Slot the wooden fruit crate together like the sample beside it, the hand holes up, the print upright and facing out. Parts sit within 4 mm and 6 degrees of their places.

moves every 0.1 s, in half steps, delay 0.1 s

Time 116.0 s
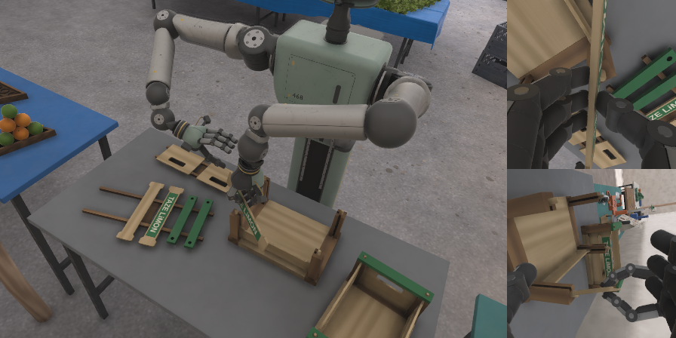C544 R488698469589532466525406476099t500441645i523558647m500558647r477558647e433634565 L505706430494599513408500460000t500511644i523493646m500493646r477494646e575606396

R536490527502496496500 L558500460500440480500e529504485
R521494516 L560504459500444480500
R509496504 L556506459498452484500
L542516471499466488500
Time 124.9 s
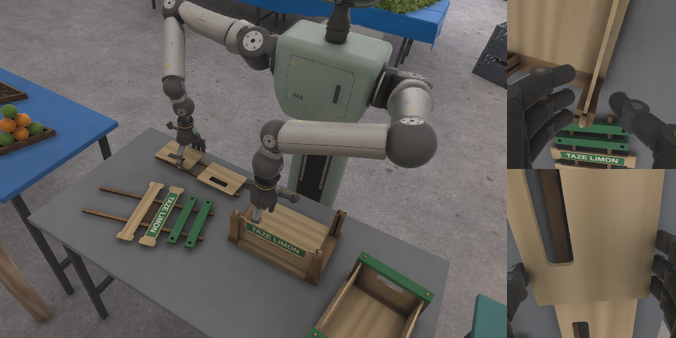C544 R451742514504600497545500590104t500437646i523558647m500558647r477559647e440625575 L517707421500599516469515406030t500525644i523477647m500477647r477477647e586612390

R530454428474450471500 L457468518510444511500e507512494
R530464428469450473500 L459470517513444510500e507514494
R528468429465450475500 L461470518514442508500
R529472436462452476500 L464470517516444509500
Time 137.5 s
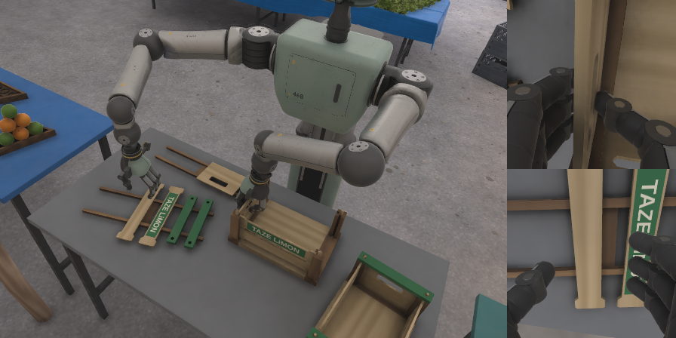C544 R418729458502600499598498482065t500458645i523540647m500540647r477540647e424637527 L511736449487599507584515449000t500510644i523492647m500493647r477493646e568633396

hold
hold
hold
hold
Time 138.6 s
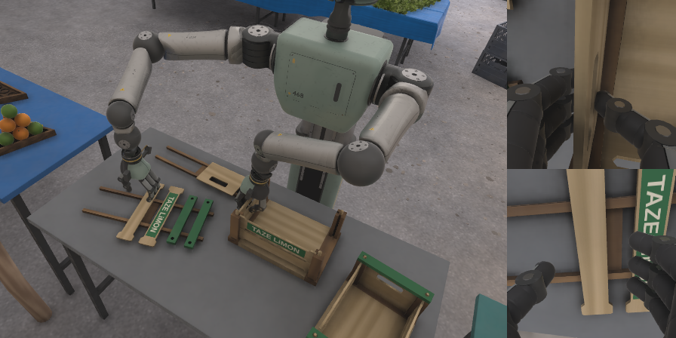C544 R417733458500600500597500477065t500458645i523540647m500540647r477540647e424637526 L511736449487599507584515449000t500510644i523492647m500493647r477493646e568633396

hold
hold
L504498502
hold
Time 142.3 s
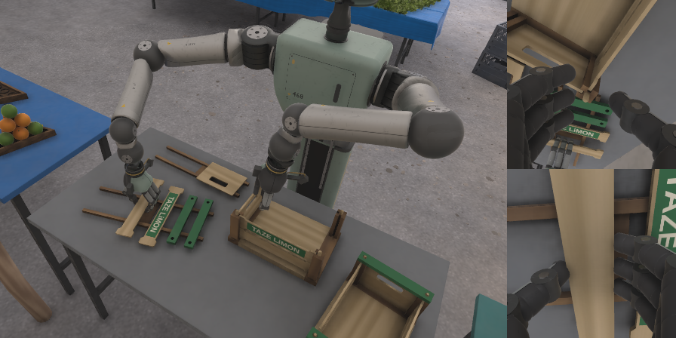C544 R419744456501600499598498479035t500473645i523525647m500525647r477525647e425643523 L520700426486598512485510402030t500525644i523477647m500477646r477477647e594604389

R580438450480456491500e497476501 L517480466491564509500
R594450444478448490500e499486493 L516480465494564508500
R594460442473446492500e500498496 L517482464493564510500
R591464445470446493500e500498500 L516482465493564510500
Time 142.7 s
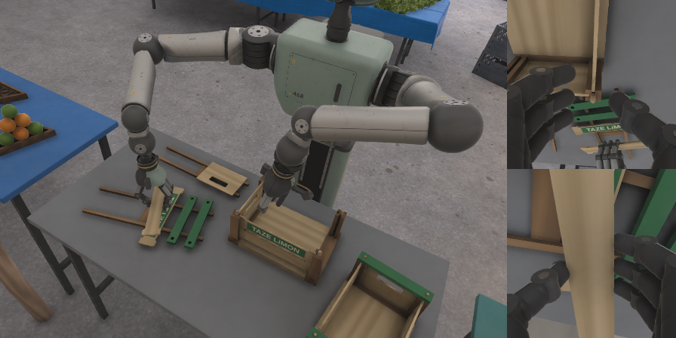C544 R436732444510598485599492515035t500473645i523525647m500525647r477525647e424639525 L523695418486598514440503420030t500525644i523477647m500477646r477477647e601600389

R585466448469446497500 L517480468491562509500
R581468451468446499500 L517478468491562511500
R579468452467448500500 L517480468492562512500e521480507
R579468452463448503500 L516482465492564512500
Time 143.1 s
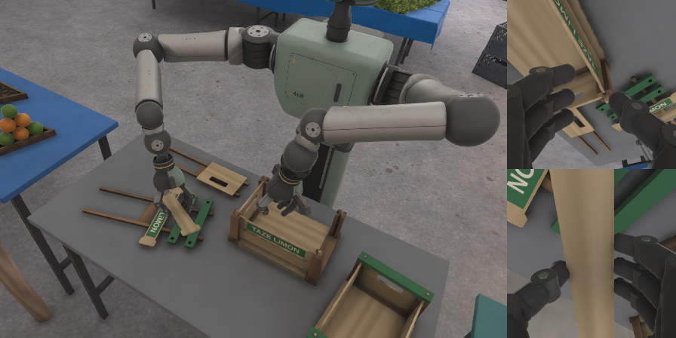C544 R454725433521593469584499554035t500473645i523525647m500525647r477525647e424638525 L526691411486598516410494456030t500525644i523477647m500477646r477477647e608596390

R576470453463450505500 L517480464492564512500
R576470453462452507500 L518480464492564512500
R576470453458454510500 L517478464491562511500
R576472453457454511500 L517478462491562511500
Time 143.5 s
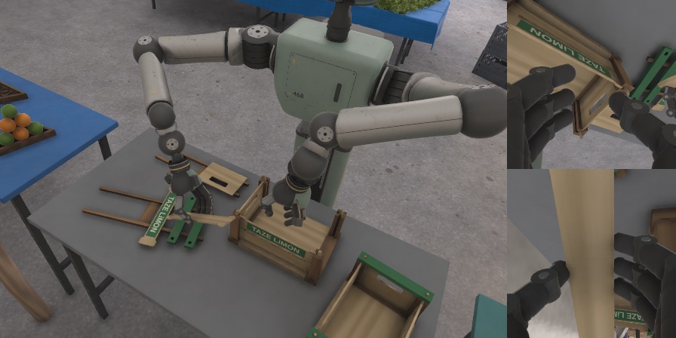C544 R469719423530585456562518577035t500473645i523525647m500525647r477525647e425640524 L529688404485597518401486497030t500525644i523477647m500477646r477477647e612592391

R576470453457456513500e502508477 L519478463492564514500
R576470453456458515500 L520478461492564514500e512478512
R581470453455460517500 L521476454492562514500e507476514
R581470451454464519500 L519476454492560514500e504482511
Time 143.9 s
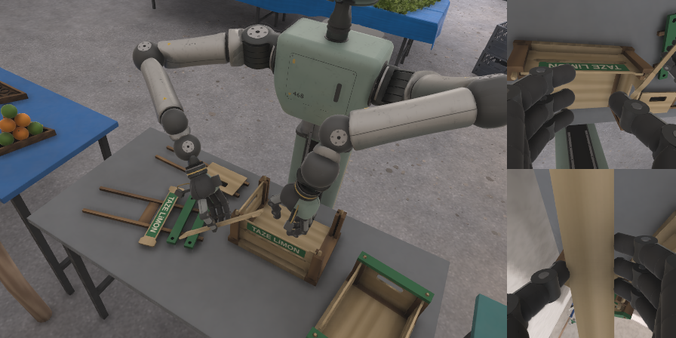C544 R488712411541570441527552581035t500473644i523525647m500525647r477525647e425642519 L533683394485597520416477548030t500525644i523477647m500477646r477477647e616588394

R585468448452464520500 L521480453492556512500e504498502
R588466446451466522500 L520488456493548510500e502508496
R588468446453472521500 L508510477495530506500
R583468448458476520500 L498526499498514504500
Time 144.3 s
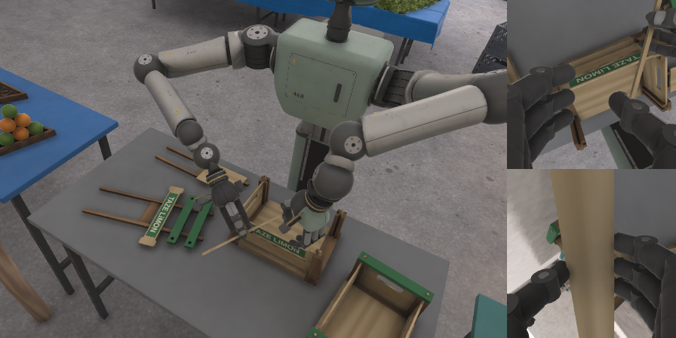C544 R507705398548554431497580560035t500473644i523525647m500525647r477525647e427647510 L536680384485596521442474577030t500525644i523477647m500477646r477477647e618586395

R573470456466482517500 L497522507
R562474464472486514500
R550480472478490510500
R538486480484494506500
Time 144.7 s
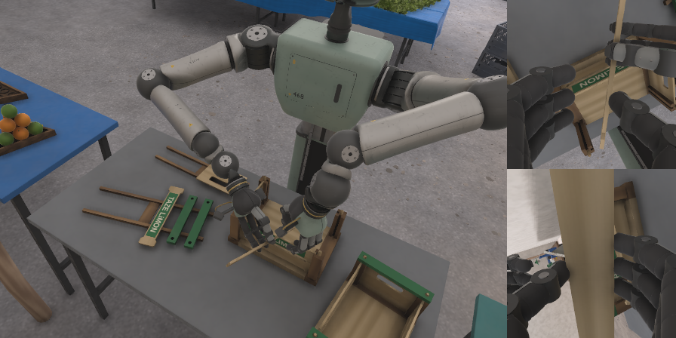C544 R522699389552542426480590538035t500473644i523525647m500525647r477525647e432653497 L535683384485596522445473579030t500525644i523477647m500477646r477477647e617588394

R520490489492498503500
L501498503
R499498502
hold
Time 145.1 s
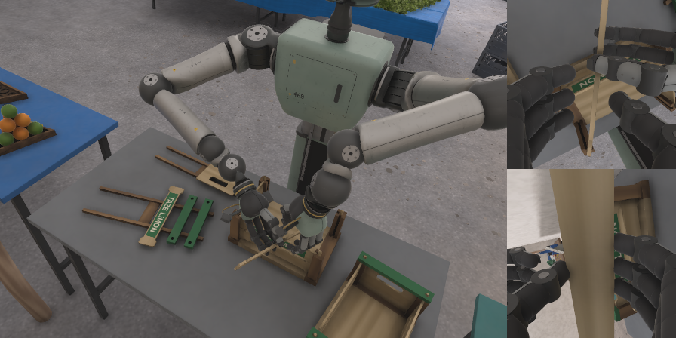C544 R525697386552540424477592533035t500473644i523525647m500525647r477525647e434654493 L535683384485596522445473579030t500525644i523477647m500477646r477477647e617588394

hold
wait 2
R500500504
hold
Rt500528489i500483495m500484495
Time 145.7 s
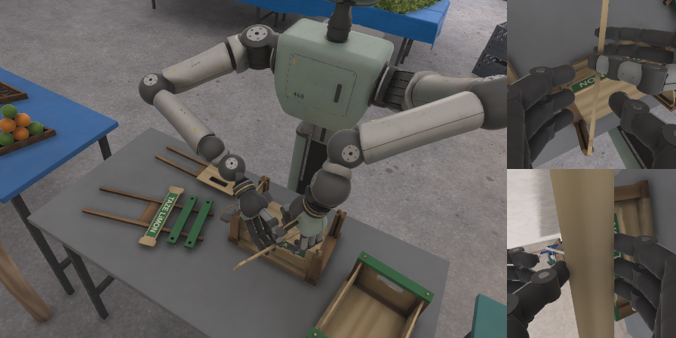C544 R525698387552540424478592533035t500473644i523525647m500525647r477525647e434655494 L535683384485596522445473579030t500525644i523477647m500477646r477477647e617588394

hold
hold
B497502500
B487509500
B474518500
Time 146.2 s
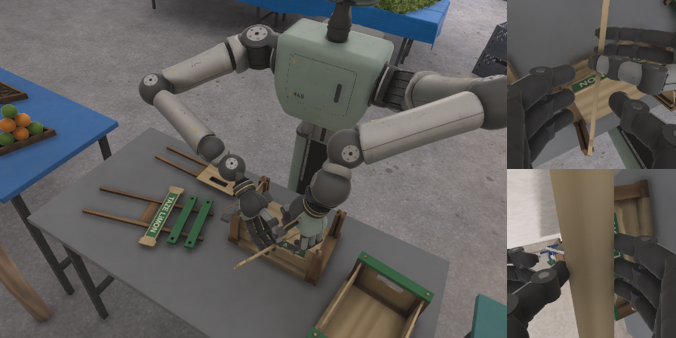C544 R526698387552540424478592533035t500473645i523525647m500525646r477525647e434655494 L536684384485596522445473579030t500525644i523477647m500477646r477477647e617588394

B463525500
B457529500
B455531501
B458529501
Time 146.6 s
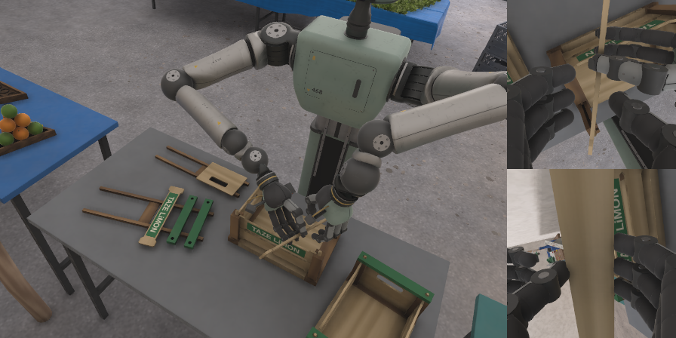C544 R544697397552540424477592533035t500473645i523525647m500525646r477525647e449655502 L555683394484596522445473579030t500525644i523477647m500477646r477477647e634588402

R494502495500500500500 B467523500
B479514500
B492506500
hold
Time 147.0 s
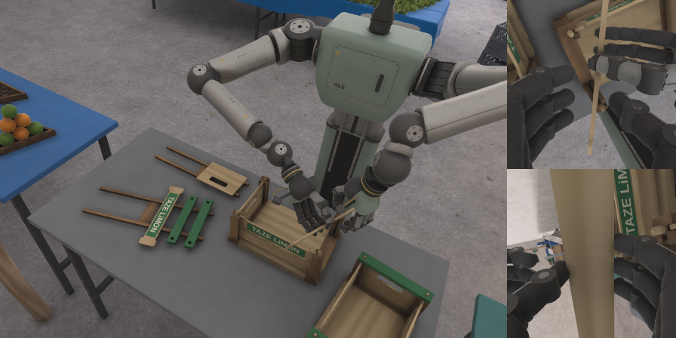C544 R559697403552540424477592532035t500473645i523525647m500525646r477525647e466655510 L569683401484596522445473579030t500525644i523477647m500477646r477477647e649589410

hold
hold
hold
hold
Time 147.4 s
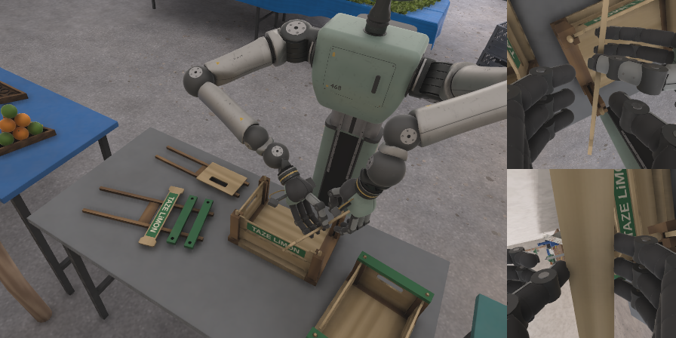C544 R557698402552540424478592533035t500473645i523525647m500525646r477525647e466655510 L567684400485596522445473579030t500525644i523477647m500477646r477477647e649589410

hold
hold
hold
hold
